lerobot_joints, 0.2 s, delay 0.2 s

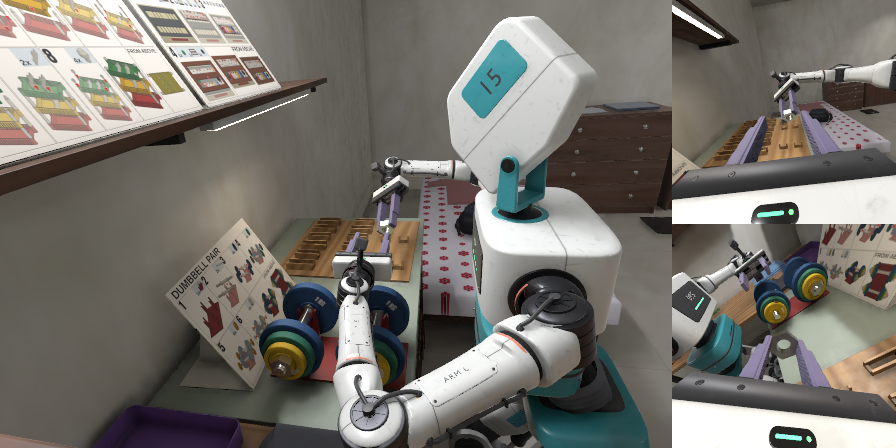R joints 90 88 -86 89 -28 91 -44, 381 -336 196, 0 88 -47, 75 -31 -58, 44. L joints 79 40 -84 117 -20 13 -78, 388 -122 258, 1 -100 0, -100 -1 0, 64. Torso joints 268. Base. Camera 220 764 695, 26 -88 -40, -97 -24 -10
{"right_j1.pos": 90.5, "right_j2.pos": 87.9, "right_j3.pos": -86.1, "right_j4.pos": 89.1, "right_j5.pos": -28.0, "right_j6.pos": 91.0, "right_j7.pos": -44.3, "right_grip.pos": 35, "left_j1.pos": 79.3, "left_j2.pos": 39.5, "left_j3.pos": -84.3, "left_j4.pos": 116.8, "left_j5.pos": -19.6, "left_j6.pos": 13.0, "left_j7.pos": -78.1, "left_grip.pos": 50, "t1.pos": 268.3, "forward.pos": 0.0, "left.pos": 0.0, "turn_left.pos": 0.0}

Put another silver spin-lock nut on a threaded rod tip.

{"right_j1.pos": 95.5, "right_j2.pos": 85.5, "right_j3.pos": -96.6, "right_j4.pos": 96.3, "right_j5.pos": -13.5, "right_j6.pos": 81.1, "right_j7.pos": -38.8, "right_grip.pos": 24, "left_j1.pos": 79.0, "left_j2.pos": 39.6, "left_j3.pos": -84.3, "left_j4.pos": 116.9, "left_j5.pos": -19.7, "left_j6.pos": 13.1, "left_j7.pos": -78.3, "left_grip.pos": 50, "t1.pos": 269.7, "forward.pos": -0.1, "left.pos": 0.0, "turn_left.pos": 0.0}
